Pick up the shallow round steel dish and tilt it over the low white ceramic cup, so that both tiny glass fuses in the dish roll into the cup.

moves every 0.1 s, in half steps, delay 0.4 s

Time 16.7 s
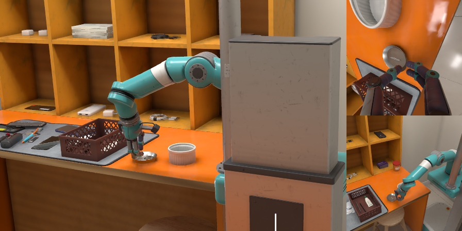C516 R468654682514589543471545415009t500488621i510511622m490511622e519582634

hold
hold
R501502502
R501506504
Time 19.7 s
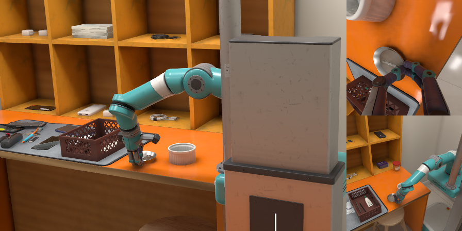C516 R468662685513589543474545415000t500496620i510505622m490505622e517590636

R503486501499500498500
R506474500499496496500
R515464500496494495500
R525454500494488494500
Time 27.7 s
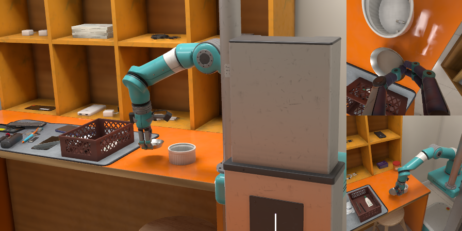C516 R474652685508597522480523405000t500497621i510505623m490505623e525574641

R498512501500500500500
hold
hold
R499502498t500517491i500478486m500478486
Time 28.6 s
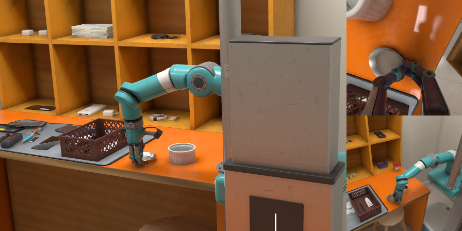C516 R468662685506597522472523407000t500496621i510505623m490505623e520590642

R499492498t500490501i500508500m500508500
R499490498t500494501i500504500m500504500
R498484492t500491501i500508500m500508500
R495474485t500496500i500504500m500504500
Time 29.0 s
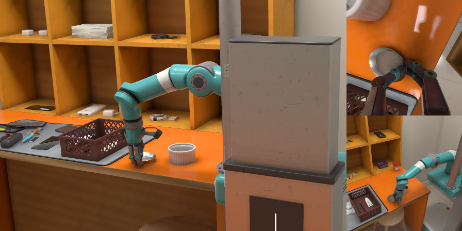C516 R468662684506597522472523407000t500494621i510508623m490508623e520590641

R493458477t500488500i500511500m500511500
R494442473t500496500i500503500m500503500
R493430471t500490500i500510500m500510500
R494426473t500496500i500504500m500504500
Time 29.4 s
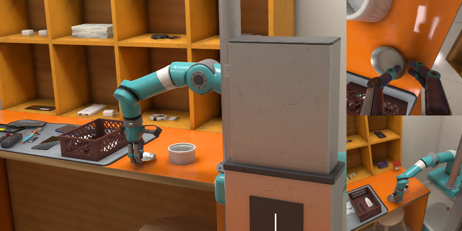C516 R467660683506597522472523407014t500486622i510514623m490514623e520588641

R492434475t500489500i500511500m500511500
R494446481t500483500i500517500m500517500
R496462489t500477500i500524500m500524500
R500478492t500474500i500527500m500527500
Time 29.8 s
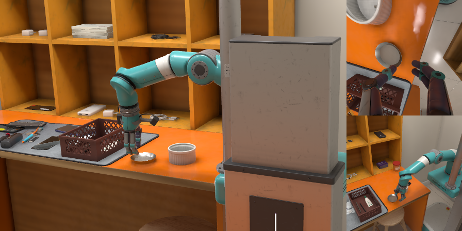C516 R466648678506597522472523407031t500477622i510522623m490522623e521580637

Rt500479500i500520500m500520500
R500498500i500515499m500514499
Rt500493499m500507499
hold
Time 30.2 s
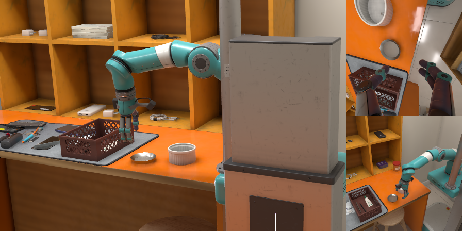C516 R464635673506597522472523407066t500459623i510539624m490539624e521576635

hold
Rt500499500
hold
hold
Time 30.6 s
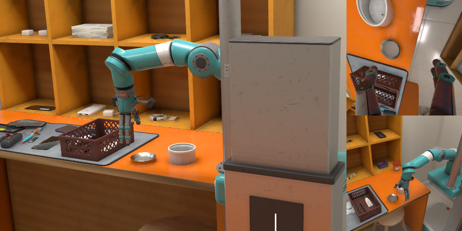C516 R464634673506597522472523407106t500438622i510562623m490562623e521576634

hold
hold
hold
hold
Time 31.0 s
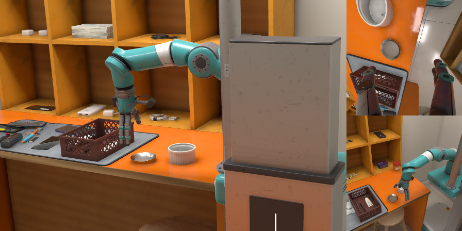C516 R464634673506597522472523407106t500436622i510563623m490563623e521576634

hold
hold
hold
hold
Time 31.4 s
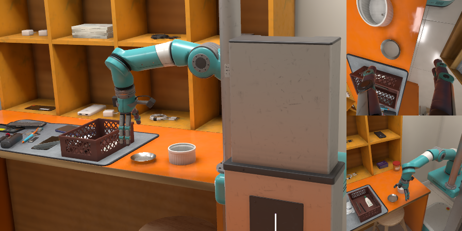C516 R464634673506597522472523407106t500436622i510563623m490563623e521576634

done
